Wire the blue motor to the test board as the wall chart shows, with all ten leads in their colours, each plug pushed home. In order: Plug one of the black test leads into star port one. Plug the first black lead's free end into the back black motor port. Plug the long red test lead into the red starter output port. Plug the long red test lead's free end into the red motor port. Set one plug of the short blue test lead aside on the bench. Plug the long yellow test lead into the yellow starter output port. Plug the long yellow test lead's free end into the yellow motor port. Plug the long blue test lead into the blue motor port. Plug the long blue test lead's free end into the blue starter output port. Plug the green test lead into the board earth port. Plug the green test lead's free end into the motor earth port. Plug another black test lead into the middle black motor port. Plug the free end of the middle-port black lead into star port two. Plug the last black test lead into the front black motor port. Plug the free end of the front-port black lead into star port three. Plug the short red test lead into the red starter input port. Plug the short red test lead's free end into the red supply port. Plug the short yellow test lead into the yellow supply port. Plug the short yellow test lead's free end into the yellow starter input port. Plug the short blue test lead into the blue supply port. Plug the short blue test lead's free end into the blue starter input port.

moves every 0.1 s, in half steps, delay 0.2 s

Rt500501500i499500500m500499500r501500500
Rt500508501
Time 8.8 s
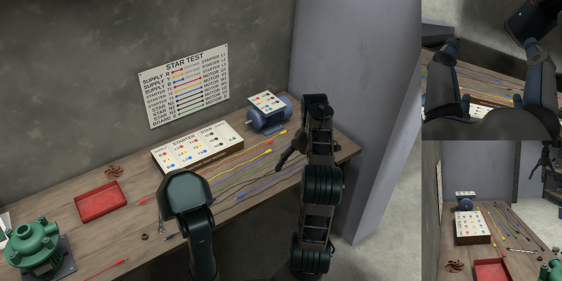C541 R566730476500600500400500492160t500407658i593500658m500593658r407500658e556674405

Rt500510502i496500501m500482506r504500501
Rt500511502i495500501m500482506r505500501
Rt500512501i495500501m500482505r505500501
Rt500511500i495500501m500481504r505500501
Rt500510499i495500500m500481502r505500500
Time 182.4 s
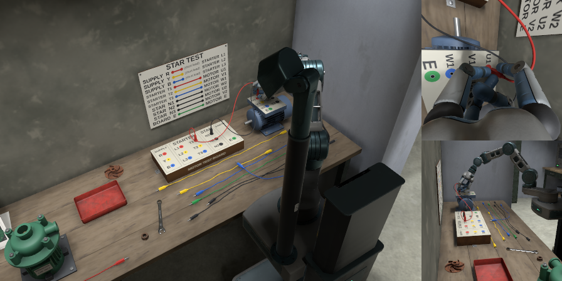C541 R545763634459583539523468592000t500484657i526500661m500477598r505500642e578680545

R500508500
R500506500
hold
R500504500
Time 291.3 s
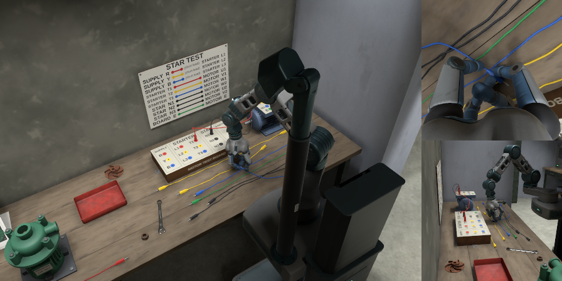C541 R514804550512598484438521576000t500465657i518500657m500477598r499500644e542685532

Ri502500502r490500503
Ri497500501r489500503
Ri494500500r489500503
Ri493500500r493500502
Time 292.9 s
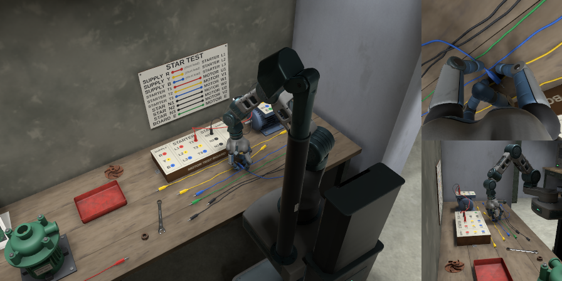C541 R514803551511599487436517575000t500465657i527500661m500477598r479500652e543684530

R502496501i490500496r504500501
Ri491500496r504500501
Rr502500502
hold
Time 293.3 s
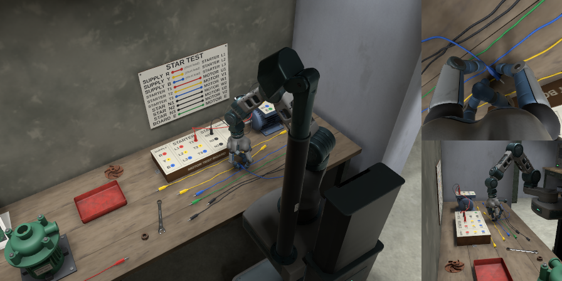C541 R514801552509599491435513575000t500465657i523500659m500477598r481500653e545681528

Rr499500503
Rr498500503
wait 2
R496504502502500501500
R492508504
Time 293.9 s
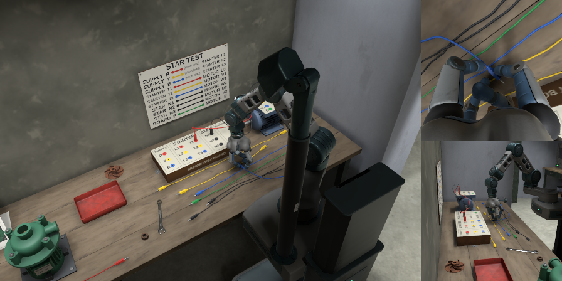C541 R514801552509599491435513575000t500465657i521500658m500477598r480500657e545681528

R492510504
R495510503502500501500
R499508502
R500508500
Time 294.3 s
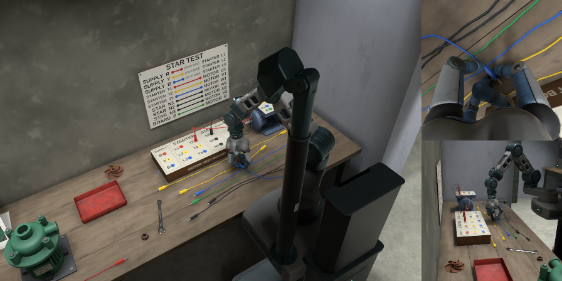C541 R513802552508599491435512575000t500465657i521500658m500477598r480500658e544682529

hold
hold
hold
Ri493500500r507500500
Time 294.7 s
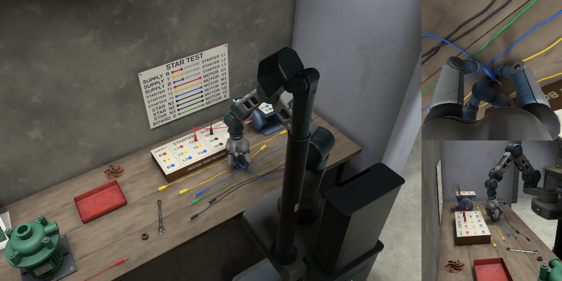C541 R513804553507599492435511575000t500465657i521500658m500477598r480500658e543683529

Ri484500492r516500492
Ri484500492r516500492
Ri484500491r516500491
Ri485500490r515500490
hold
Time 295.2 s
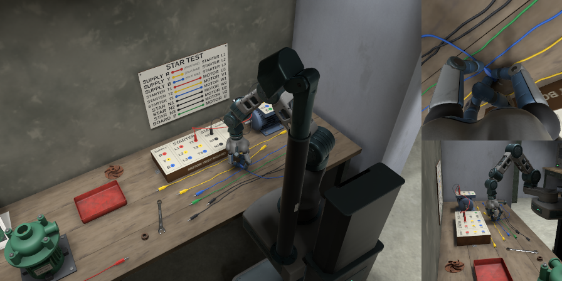C541 R513804553507599492435511575000t500465657i512500654m500477598r489500654e543683529

Ri486500491r514500491
hold
hold
R500494500i487500492
R500488500
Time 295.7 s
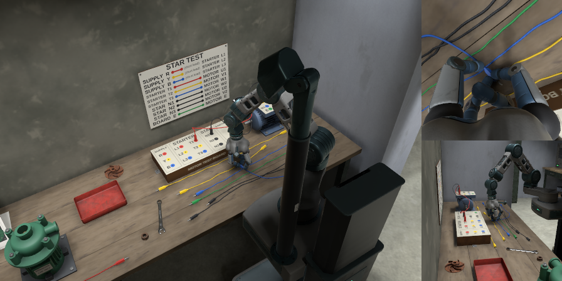C541 R513804553507599492435511575000t500465657i510500653m500477598r490500654e543683529

R500484500
R500484500
R500482500
R500486500
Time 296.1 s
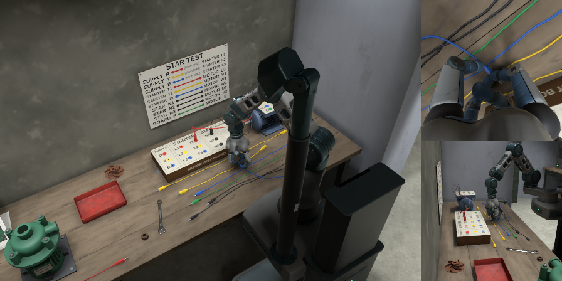C541 R513801553507599492435511575000t500465657i507500652m500477598r494500652e544682528

hold
R500498500
hold
R500500500
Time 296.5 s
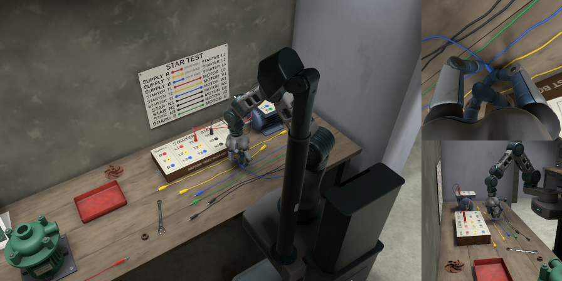C541 R513799553507599492435511575000t500465657i507500652m500477598r494500652e545680527

R500500500
R500496500
hold
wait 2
Ri513500506r486500506
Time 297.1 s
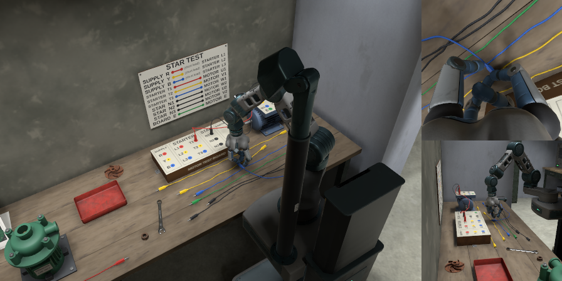C541 R513798553507599492435511575000t500465657i507500652m500477598r494500652e546680527

hold
Ri511500505r488500505
hold
hold
hold
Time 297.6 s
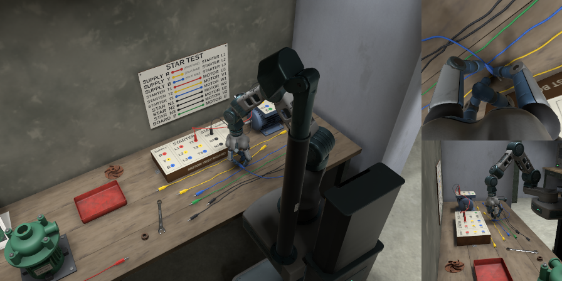C541 R513798553507599492435511575000t500465657i518500657m500477598r482500657e546680527

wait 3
R498490490503514503500
R494480479507528504500
R492474472509532505500
R490472471509532505500
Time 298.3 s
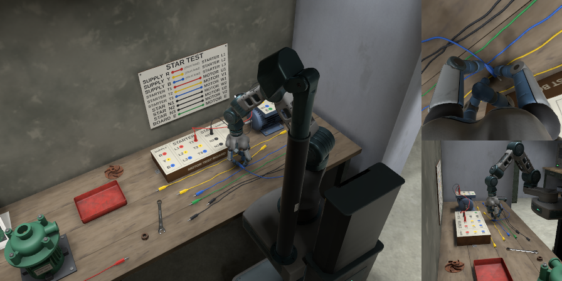C541 R513798552507600492438510577000t500465657i519500657m500477598r480500657e546679526

R492474472508532506500
R494478476508536506500
R497486487505558504500
R498494496500580500500
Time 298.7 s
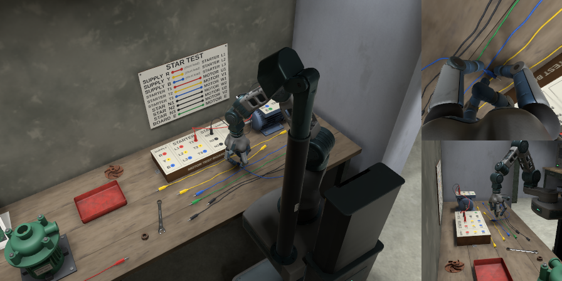C541 R511792546501600498458502591000t500465657i519500657m500477598r480500657e550674519

R500500500498592499500
R500500500500594500500
R500500500500594500500
R500500500500594500500e504502498
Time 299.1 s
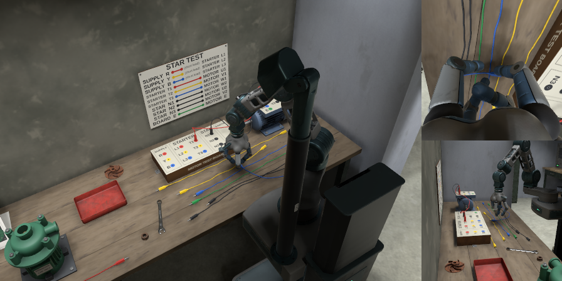C541 R510790544500600500510500600000t500465657i519500657m500477598r480500657e551672517

R500500500500594500500
R502500501500594500500
R499500502500592500500
R500500500500592500500
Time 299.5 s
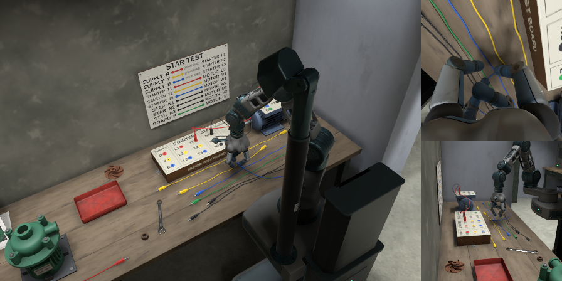C541 R510790544500600500571500570000t500465657i519500657m500477598r480500657e551672517

R500500500500594500500
R500500500500588500500
R500500500500560500500
R500500500500530500500
